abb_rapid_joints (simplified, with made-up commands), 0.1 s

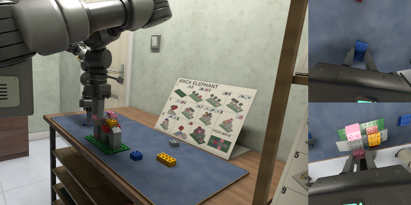R joints 110 0 -104 122 -68 9 28, 366 -15 910, 1 1 -100, 7 -100 -1, 31. L joints 99 31 -120 122 -65 -6 -27, 426 221 804, 1 0 -100, -43 -90 0, 31. Torso joints 666. Base. Camera 44 -755 1127, 61 77 -19, 79 -61 8
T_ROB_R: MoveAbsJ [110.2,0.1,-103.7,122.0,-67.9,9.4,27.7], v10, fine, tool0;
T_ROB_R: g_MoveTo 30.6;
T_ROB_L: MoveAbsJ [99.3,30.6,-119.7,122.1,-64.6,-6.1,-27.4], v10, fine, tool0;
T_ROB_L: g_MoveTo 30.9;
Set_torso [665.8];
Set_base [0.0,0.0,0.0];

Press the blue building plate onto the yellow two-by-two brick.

T_ROB_R: MoveAbsJ [110.2,0.0,-103.5,122.5,-68.0,9.1,28.2], v20, fine, tool0;
T_ROB_R: g_MoveTo 40.6;
T_ROB_L: MoveAbsJ [99.4,30.7,-119.7,122.1,-64.6,-6.1,-27.4], v10, fine, tool0;
T_ROB_L: g_MoveTo 0.0;
